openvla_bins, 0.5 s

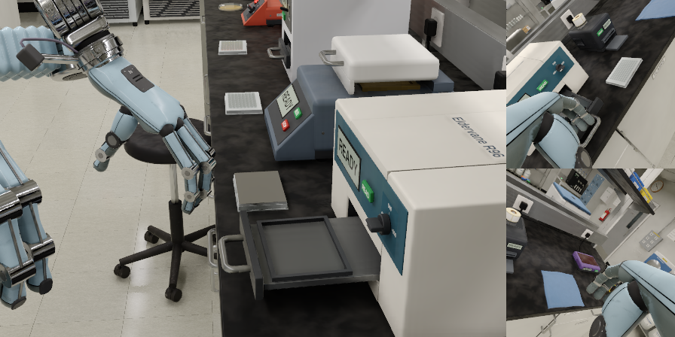R -188 48 450, 1 90 43, 76 27 -59, 108, tips 16 23 126, 25 155 127, 7 155 127, -11 156 122, -28 156 103. L -140 16 892, -28 84 46, -91 -38 15, 108, tips 16 -23 126, 25 -155 127, 6 -155 127, -11 -156 122, -28 -156 103. Camera 552, -1 -90 -43

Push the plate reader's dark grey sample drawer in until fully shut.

128 128 128 128 128 128 255 128 128 128 128 128 128 128 128 128 128 128 128 128 128 128 116 184 139 141 74 137 255 128 128 128 128 128 128 128 128 128 128 128 128 128 128 128
